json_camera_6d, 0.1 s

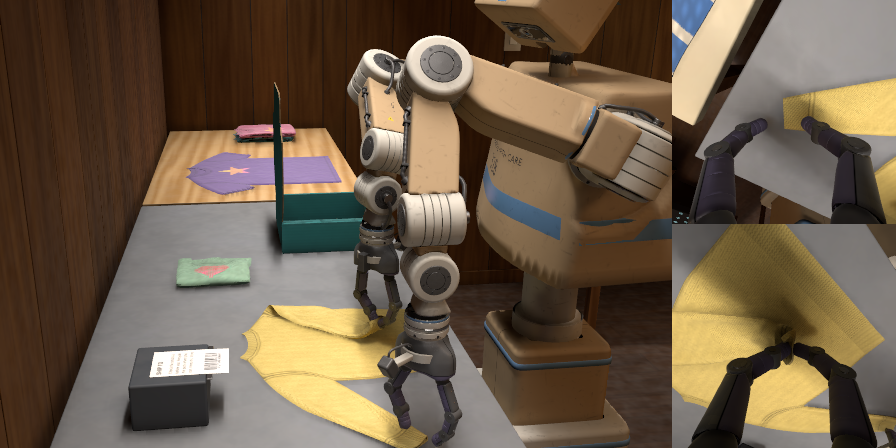R 69 169 1337, 0 95 32, 73 22 -65, 0, tips 0 1 144, 0 17 144. L 119 284 1041, -1 95 31, -73 -22 65, 39, tips 0 28 146, 0 -27 147. Base. Camera 628, 0 -95 -32
{"right": {"position": [0.069, 0.169, 1.337], "rotation": [0.686, -0.231, 0.690, 0.728, 0.223, -0.649], "gripper": 0.000, "thumb": [0.000, 0.001, 0.144], "index": [0.000, 0.017, 0.144]}, "left": {"position": [0.119, 0.284, 1.041], "rotation": [-0.687, 0.225, -0.692, -0.727, -0.219, 0.651], "gripper": 0.039, "thumb": [0.000, 0.028, 0.146], "index": [0.000, -0.027, 0.147]}, "base": [0.000, 0.000, 0.000]}

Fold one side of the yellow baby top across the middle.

{"right": {"position": [0.070, 0.168, 1.339], "rotation": [0.686, -0.231, 0.691, 0.728, 0.223, -0.648], "gripper": 0.000, "thumb": [0.000, 0.023, 0.128], "index": [0.000, -0.019, 0.124]}, "left": {"position": [0.119, 0.284, 1.041], "rotation": [-0.687, 0.225, -0.691, -0.727, -0.219, 0.651], "gripper": 0.039, "thumb": [0.000, 0.028, 0.147], "index": [0.000, -0.027, 0.147]}, "base": [0.000, 0.000, 0.000]}
